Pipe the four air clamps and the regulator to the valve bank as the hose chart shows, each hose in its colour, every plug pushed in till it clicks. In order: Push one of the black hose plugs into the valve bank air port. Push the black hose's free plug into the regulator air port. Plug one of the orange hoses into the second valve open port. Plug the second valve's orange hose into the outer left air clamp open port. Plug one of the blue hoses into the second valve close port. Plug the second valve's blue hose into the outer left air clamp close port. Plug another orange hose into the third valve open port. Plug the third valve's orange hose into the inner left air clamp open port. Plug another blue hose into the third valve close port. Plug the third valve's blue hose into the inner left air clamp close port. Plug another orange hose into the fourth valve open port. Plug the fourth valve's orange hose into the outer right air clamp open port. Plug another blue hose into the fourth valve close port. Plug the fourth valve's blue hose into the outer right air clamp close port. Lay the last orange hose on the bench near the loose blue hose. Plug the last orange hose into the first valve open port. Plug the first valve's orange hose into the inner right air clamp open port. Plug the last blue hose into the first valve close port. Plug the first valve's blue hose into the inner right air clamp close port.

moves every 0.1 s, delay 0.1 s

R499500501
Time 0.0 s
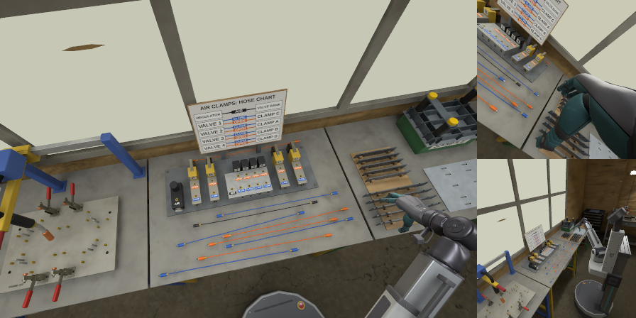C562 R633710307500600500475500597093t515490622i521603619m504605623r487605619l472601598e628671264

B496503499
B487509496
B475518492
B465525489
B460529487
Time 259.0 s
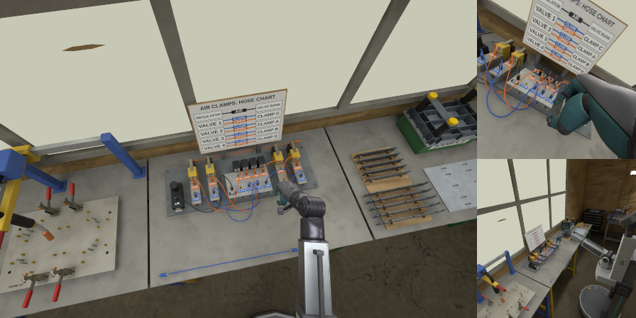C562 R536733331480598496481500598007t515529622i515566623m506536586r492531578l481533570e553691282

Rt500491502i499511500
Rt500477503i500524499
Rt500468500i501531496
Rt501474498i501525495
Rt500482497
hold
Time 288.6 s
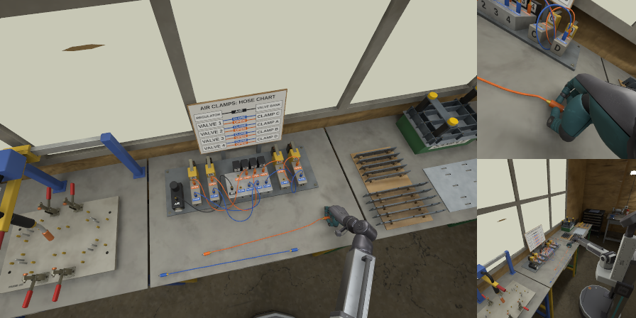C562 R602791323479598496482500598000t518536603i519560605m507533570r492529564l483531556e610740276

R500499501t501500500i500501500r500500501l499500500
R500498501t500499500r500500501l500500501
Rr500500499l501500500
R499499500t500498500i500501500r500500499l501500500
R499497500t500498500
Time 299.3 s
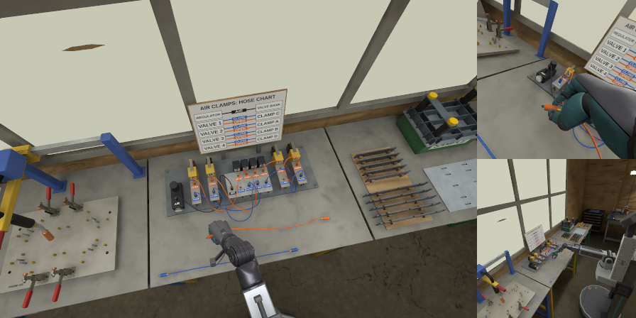C562 R469747299474597500455488589000t516538621i516561622m507532571r492529565l483531557e506705254

R515485536511494485500
R516491539510494485500
R518497542510495485500
R519500543511495485500
R519501543511495485500
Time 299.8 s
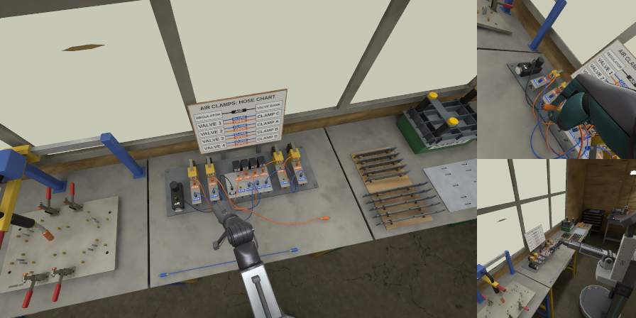C562 R479741319502599517443487581000t516538621i516561622m507533570r492529565l483531557e505699269

R518501543511495485500
R515502544511495485500
R512502545511494485500
R509503546511494485500
R505503548511495486500
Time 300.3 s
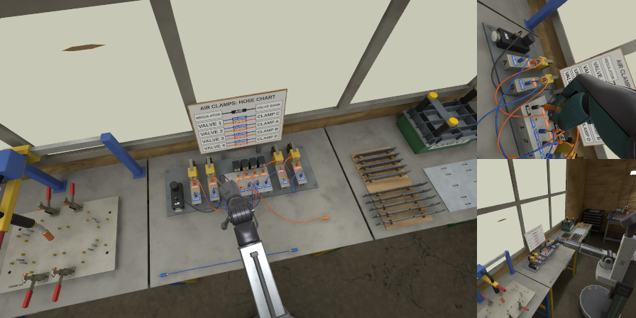C562 R489741343526590536431491572000t516538621i516561622m507533570r492529565l483531557e504702286

R501504548510495486500
R499506547511495486500t502516493
R499509544511495486500
R499515536509495488500
R499523525506497493500
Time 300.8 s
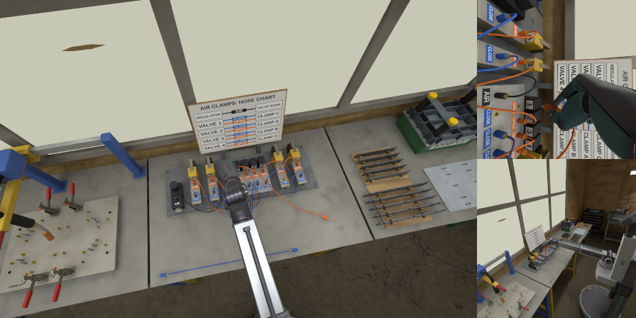C562 R491744368544572553424499565000t516538621i516561622m507533570r492529565l483531557e498709303

R500528513503499497500
R501531505
R502529501t501511495i500493498m500500499
R505525499t500506497i500496499m501500500
R507518499m500500502l500500501
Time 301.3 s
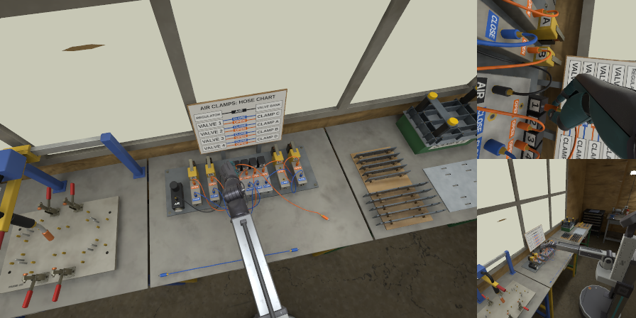C562 R491758374547568557423500563000t516538621i516561622m507533570r492529565l483531557e498723306

R507510500m500500503r499500499l500500502
R505503500t500506499i501493499r499500500
hold
hold
R501500500
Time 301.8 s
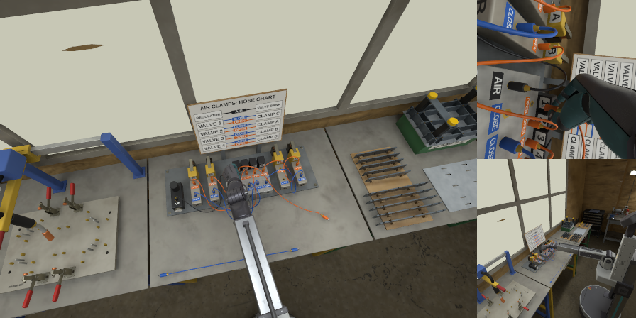C562 R493762373546568557423500563000t516537622i516561622m507533573r492529566l482531558e500725305

hold
hold
Rt500508497i501493498m500500501l501500502
hold
hold
hold
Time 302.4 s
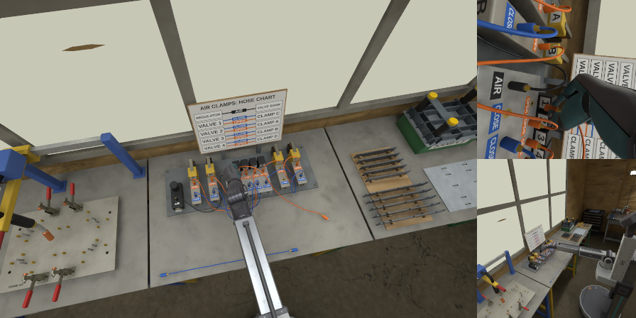C562 R493762373546568557423500563000t516537622i516561622m507533574r492529566l483531559e500725305

R500505501500500499500
R499510501499500498500
R499512501499500498500
R500512500500500498500
R500510500500500499500
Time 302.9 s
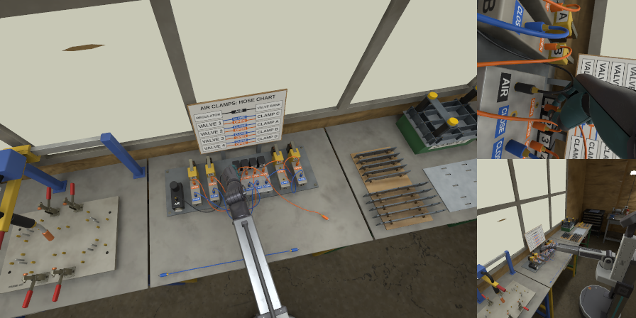C562 R493767373549567556423503563000t516537622i516561622m507533574r492529566l483531559e499729306

R501507501
R501505501
R501504500
hold
Rt501508497
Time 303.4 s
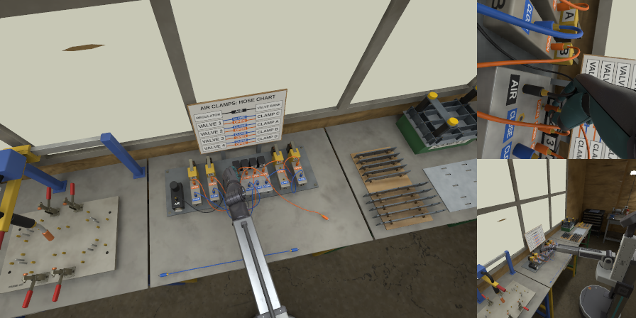C562 R493769373549567556423503563000t515538622i516561622m507533574r492529566l483531559e498731306

Rt501510497i501490498m500500499l501500500
Rt502511496i502489497m500500498r500500497
Rt502512496i502487497m500500497l501500499
Rt502513495i502486496
Rt502515494i502484495
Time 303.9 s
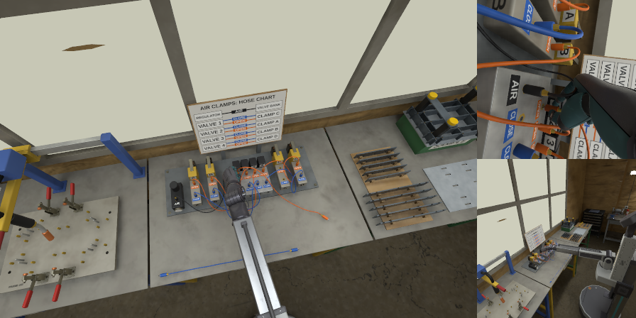C562 R493769373549567556423503563000t515538622i516561622m507533571r492529565l483531557e498731306

Rm500500499
hold
Rr500500498l501500500
Rt503518492i503481494
R502502500500500501500t504528486i505472489m500500501r500500499l501500501
R503503500501500503500t505530483i506468486
R504506500t505531483i506468485m499500500
R504508499m500500499l501501500
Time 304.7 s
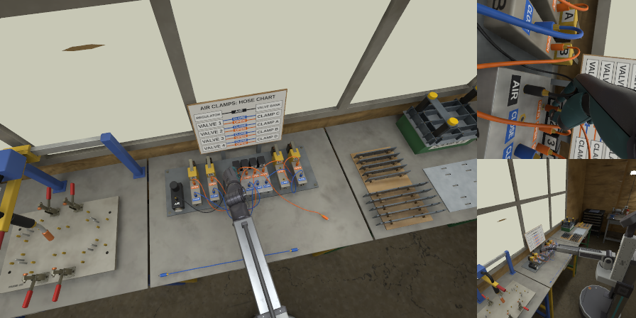C562 R493770373547568557423501563000t514540621i516560622m507533571r492529564l483530557e500732305

R503510499i506467485
R503511500r499500498
Rt505526486
R504506503t506523488i504476488
Rt505519492i503481492m500500501r500501500l500500502
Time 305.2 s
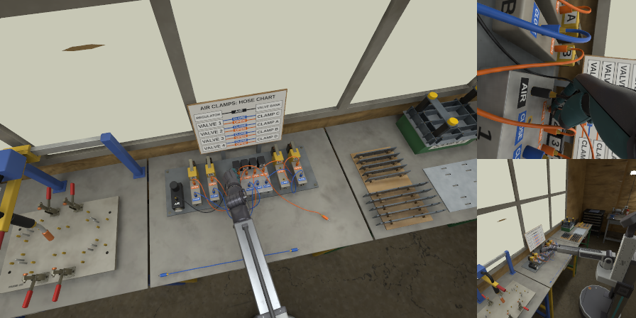C562 R493772372547568557422500563000t512545620i517553620m507533570r492529564l483531556e500734304

Rt505513495i502487495m500500503r500501501l501500503
Rt504508498i501492497m500500505r500501503l501500505
Rt503506499i500494498m500500507r500500504l501500506
Rm500500507r499500504l500500506
Rm500501507r499500503l500500505
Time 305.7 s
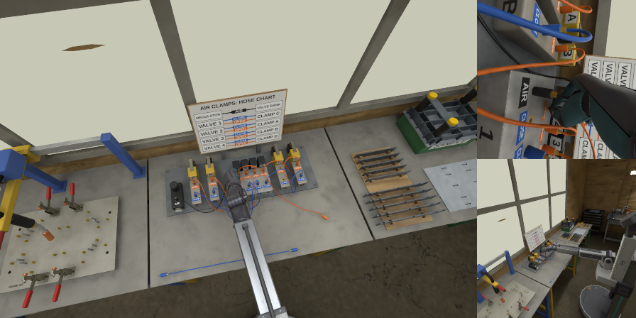C562 R493772372546568556422501563000t514544621i517555621m507533573r492529569l483531561e500734304

Rm500501507
Rr500500501
Rm500500507l501501502
Rm500501504
R504503504500500499500t501503499i500496499r500501501l500501502
R503503505500500498500t501496500i500502501m500500508r500501503l500500504
R502503506500500498500t501491500i499506501m500501508r500501503l500501505
R502502506500500498500t500490500i499507501r500501503
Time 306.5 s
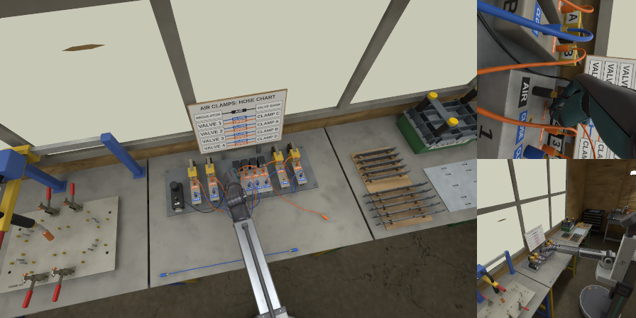C562 R493772373547568556422503563000t516540622i517555621m507534580r492531576l482531568e499733305

R503501506t499492500i498509502
R504501506t499494500i498509501m499501505
R503500504t500497500
R502499502i499500500
Ri500498500
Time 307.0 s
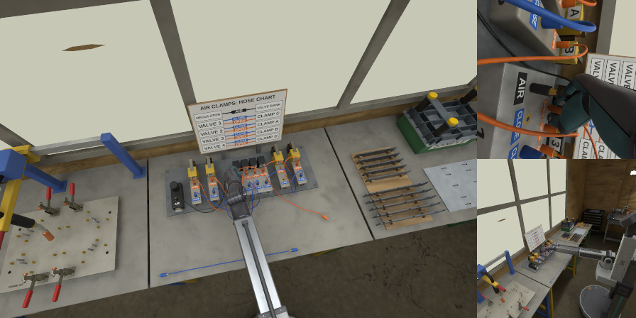C562 R494772374548568556423504563004t515531622i515564622m506536587r492532578l482532570e499733307

Rt500501501i500497500
hold
Ri500499500
Rt500502500
Ri500499500
hold
Rt500501500
Rt500501499
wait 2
Rt500501500
Rt500503500
Rt500504500
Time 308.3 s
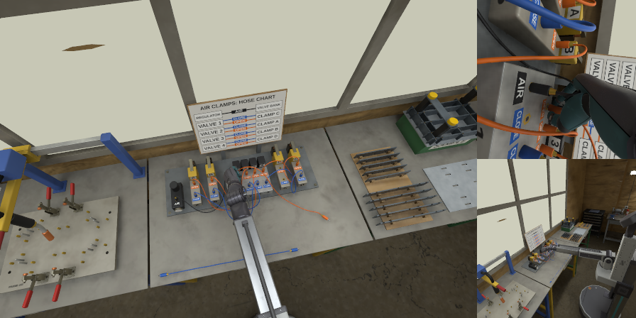C562 R494772374548567556422503563000t515534622i516562622m506536587r492532578l482532570e499733307

Rt500501500i500498500
Rt501508497i502490498m500499498r500499498l500500499
Rt502516493i503482495m501498496r500499496l501499497
R501500500t503521491i504478493m501498496l502499496
Rt502521491i503479492m501498496r500499496l502499496
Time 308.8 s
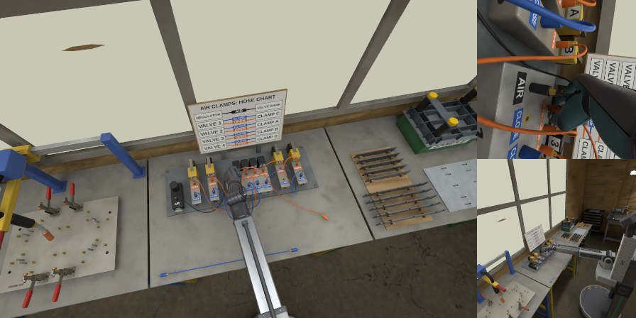C562 R494772374548567556422503563000t515536622i517559622m506535584r492531576l482531568e499733307

Ri501479492m500498496r500499496l501499496
Ri499478492m500499496r500499496l501499496
Rm500499496r500499496l501500496
Rm500499496r500499496l501500497
R502501499t503520491m500499496r500499496l500500497
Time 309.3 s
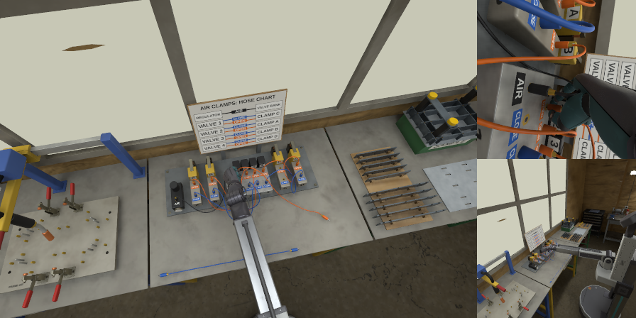C562 R493772375548567556422503563000t515537621i525558622m507533578r492529570l484530561e499733307

Rt504528486i496472487m500499496r500499496
R503502499t505531484i497470485m500499496r500499496l500501498
R503504499i499468484m500500497r500500496
R504505499t507531483i504467484m500500497
R504507500
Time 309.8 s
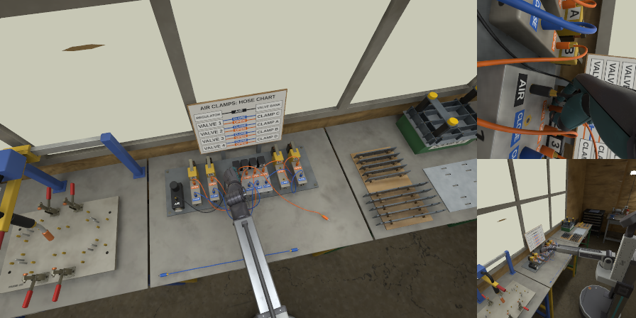C562 R493773374548568556422503563000t511537621i517559622m507532573r492528565l483531557e499734306

R505510500m500501498r500500498
R505511501
hold
hold
hold
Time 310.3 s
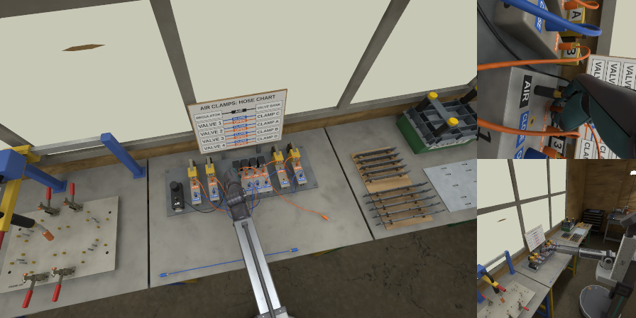C562 R493774374548568556422503563000t510538621i516560622m507533570r492528565l483531557e499735306

R505507501
hold
hold
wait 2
R504505502t509528486i506468486m500500501
R503504502t507517493i504480493m500500503r499500503l500500502
